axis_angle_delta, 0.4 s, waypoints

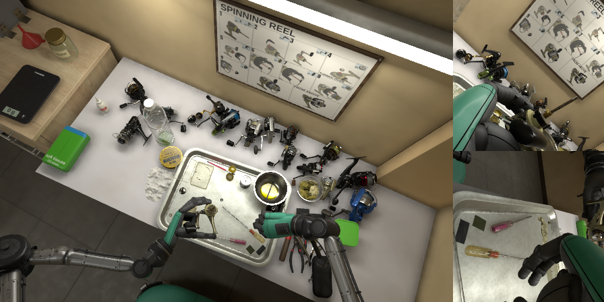R 570 -159 90, 38 26 -89, -59 81 -2, 21, tips 15 30 124, 24 65 125, 6 65 125, -10 40 66, -21 39 59. L 502 12 175, 50 -85 -16, -87 -50 -2, 84, tips 15 6 125, 24 -91 126, 6 -97 126, -10 -43 56, -22 -42 51. Base. Camera 399 -78 1039, 34 12 -93, 35 -94 0

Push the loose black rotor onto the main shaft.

right position: 1.6 -0.8 -2.4; rotation: 0.06 -0.22 0.97 14.6; gripper: 2.4; thumb: 0.0 -0.2 0.1; index: 0.0 0.0 0.0; middle: 0.0 0.2 0.1; ring: 0.0 0.0 0.0; little: 0.0 0.0 0.0
left position: 0.0 0.0 0.0; rotation: 0.26 0.95 -0.15 0.1; gripper: 6.9; thumb: 0.0 -3.3 0.2; index: 0.0 1.6 0.0; middle: 0.1 1.6 0.0; ring: 0.0 0.1 0.0; little: 0.0 0.0 0.0
